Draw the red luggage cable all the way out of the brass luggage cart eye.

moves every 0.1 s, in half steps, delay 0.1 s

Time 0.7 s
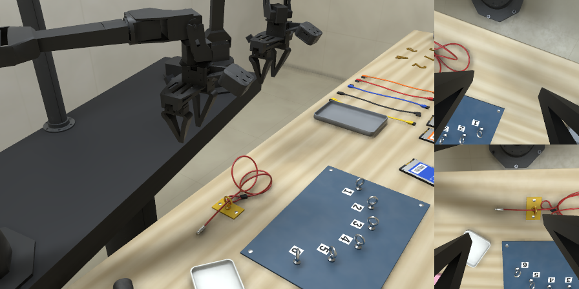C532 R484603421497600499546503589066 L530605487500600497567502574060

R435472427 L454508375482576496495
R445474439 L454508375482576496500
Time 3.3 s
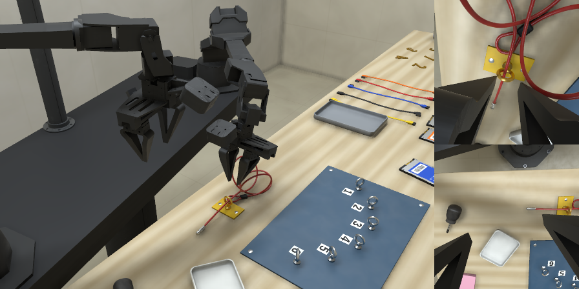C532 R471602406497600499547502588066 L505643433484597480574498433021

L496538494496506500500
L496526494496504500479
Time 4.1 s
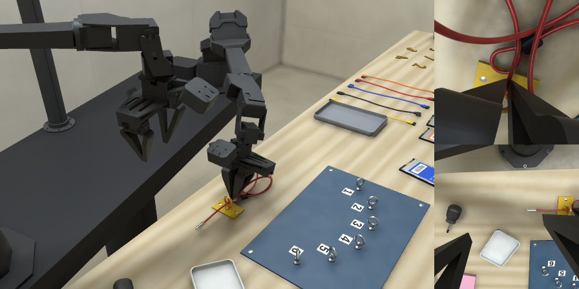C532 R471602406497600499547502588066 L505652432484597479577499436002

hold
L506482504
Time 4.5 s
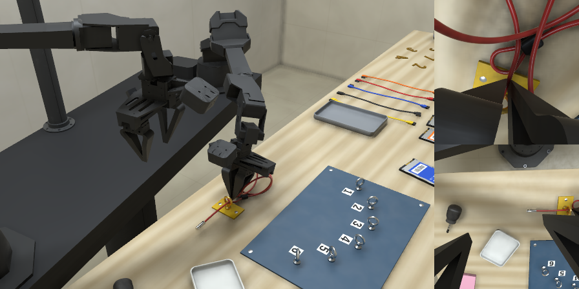C532 R471602406497600499547502588066 L505653433484597480577499436002

L553444541
L563434551
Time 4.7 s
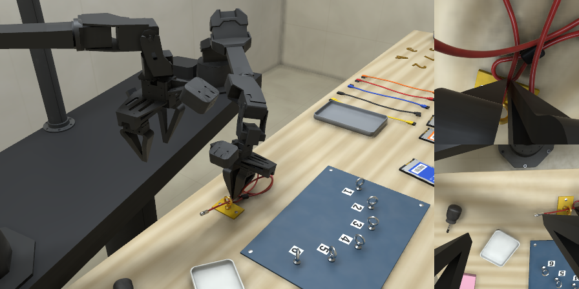C532 R471602406497600499547502588066 L506654435484597482577501436002

L569430557
L571432561
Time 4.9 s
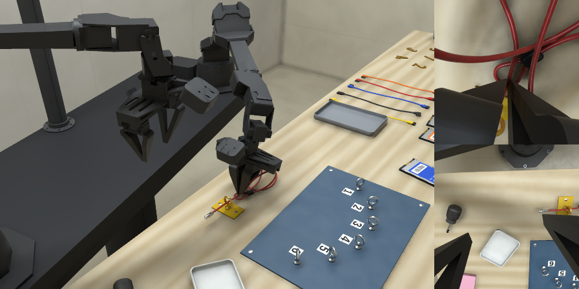C532 R471602406497600499547502588066 L510654440484597483577502436002

L569436563
L569440563
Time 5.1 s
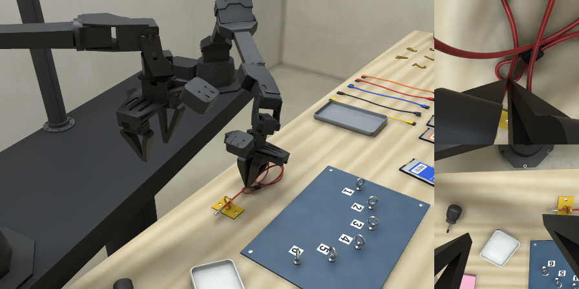C532 R471602406497600499547502588066 L515653445484597483577502436002

L569444563
L585456571
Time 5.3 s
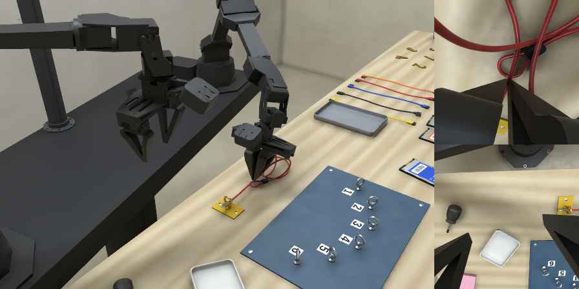C532 R471602406497600499547502588066 L518651450482597482576502435002

L579462565490496498500
L561462553
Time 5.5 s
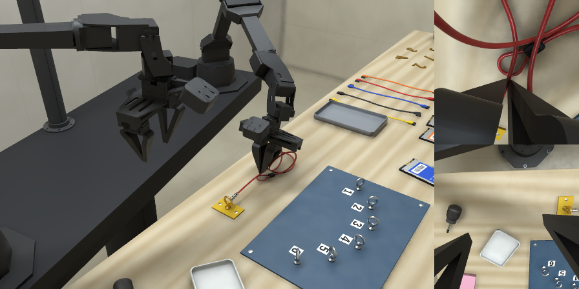C532 R471602406497600499547502588066 L525651457483597483577502436002

L549462539
L534460521
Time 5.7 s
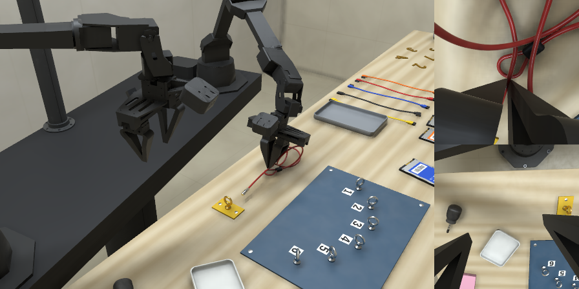C532 R471602406497600499547502588066 L529652462483597483577502436002

hold
L512458496
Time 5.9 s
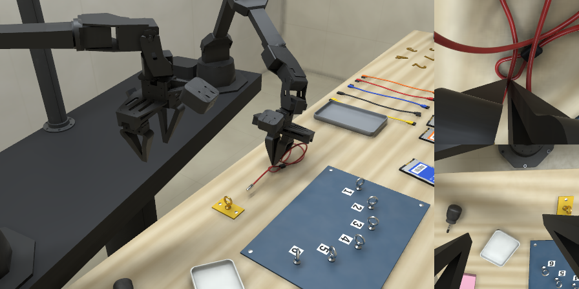C532 R471602406497600499547502588066 L532652465482597483577502436002

hold
hold
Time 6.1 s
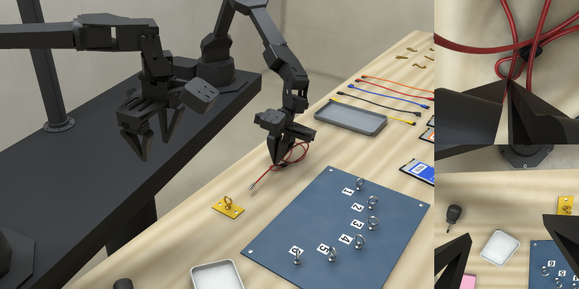C532 R471602406497600499547502588066 L533652466482597483577503436002

hold
L506456490490500496510
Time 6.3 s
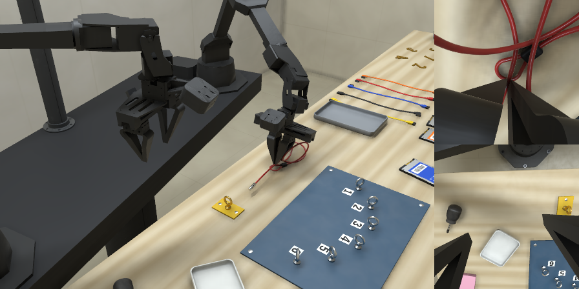C532 R471602406497600499547502588066 L533653466482597483577503436002

L506456490490500496508
hold
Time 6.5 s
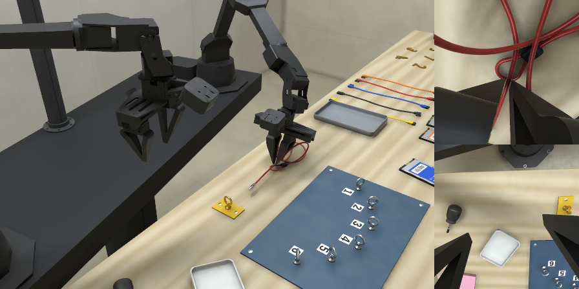C532 R471602406497600499547502588066 L533652466482597483577503436012

L506442490
L508422492
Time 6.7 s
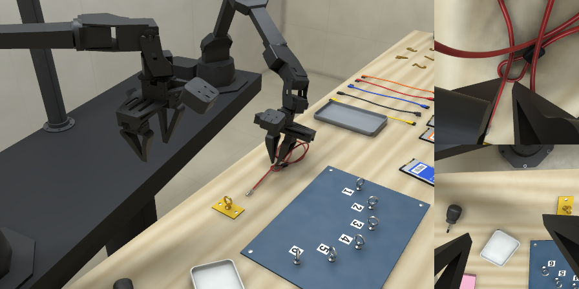C532 R471602406497600499547502588066 L533653466482597483577503436010

L508392494
L510364498
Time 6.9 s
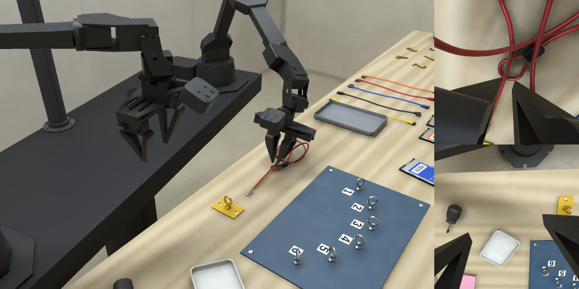C532 R471602406497600499547502588066 L533651467482597483577503436010

L512342496
L514332496488498496535
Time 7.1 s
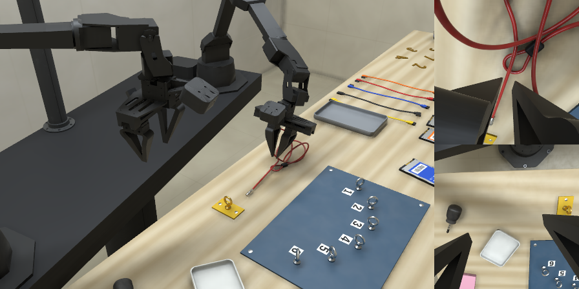C532 R471602406497600499547502588066 L533646467482597483577503436010

L514328498
L512328500488498496540
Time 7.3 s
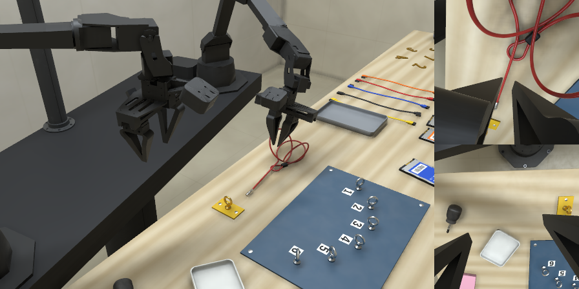C532 R471602406497600499547502588066 L533637468482597483577503436010

L510340502490500494525
L508360502
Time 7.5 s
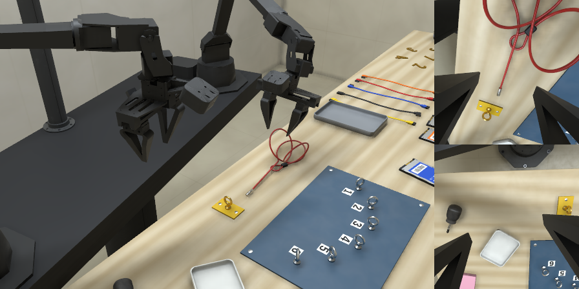C532 R471602406497600499547502588066 L534626468482597483577503437064

L506390500
hold
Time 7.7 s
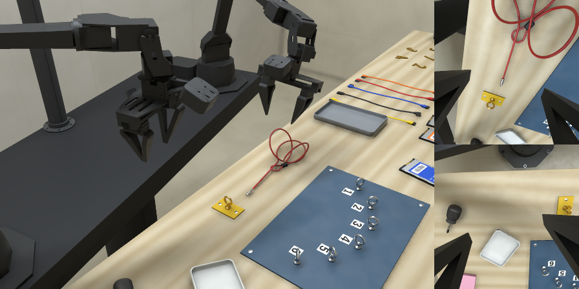C532 R471602406497600499547502588066 L534620468482597483577503436066

hold
hold
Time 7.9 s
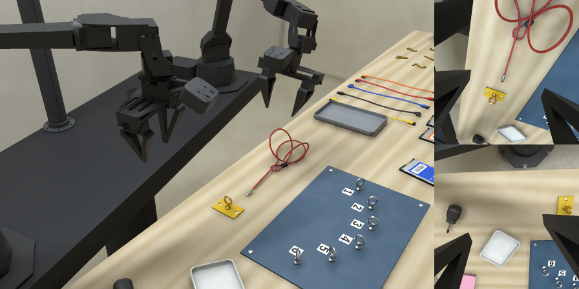C532 R471602406497600499547502588066 L534616469482597483577503436066

hold
L504450498
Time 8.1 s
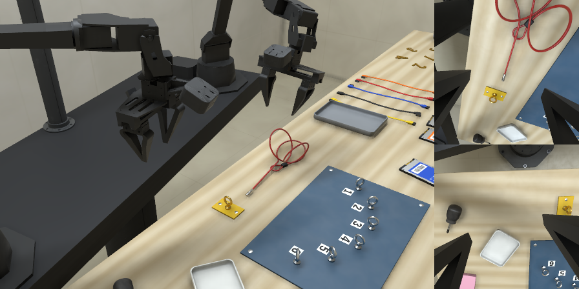C532 R471602406497600499547502588066 L534616469482597483577503436066

hold
hold
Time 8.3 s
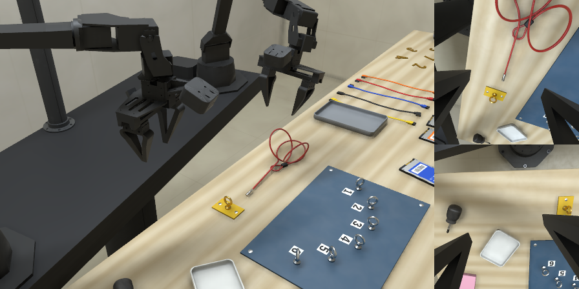C532 R471602406497600499547502588066 L534616469482597483577503436066

hold
hold
